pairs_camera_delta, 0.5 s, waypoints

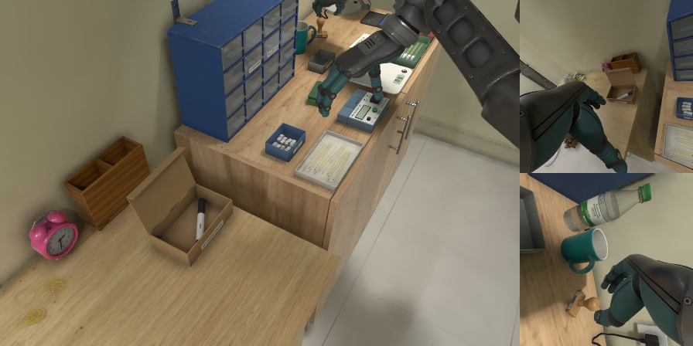R 244 -574 1482, 5 12 99, -100 -5 5, 40, tips 15 20 124, 24 74 125, 7 74 125, -10 40 66. L 172 -141 791, 1 69 72, 97 -18 16, 96, tips 15 12 123, 21 -106 124, 4 -106 125, -13 -107 122. Base. Camera 786, -1 -70 -72

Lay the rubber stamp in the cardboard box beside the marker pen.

R: position x=-9 y=+2 z=+42 rotation rx=+0.0 ry=-2.4 rz=-2.5 thumb thumb_x=+0 thumb_y=+0 thumb_z=+0 index index_x=+0 index_y=+0 index_z=+0 middle middle_x=+0 middle_y=+0 middle_z=+0 ring ring_x=+0 ring_y=+1 ring_z=+0 | L: position x=+0 y=+0 z=+0 | base forward=+0 left=+0 turn_left=+0.0
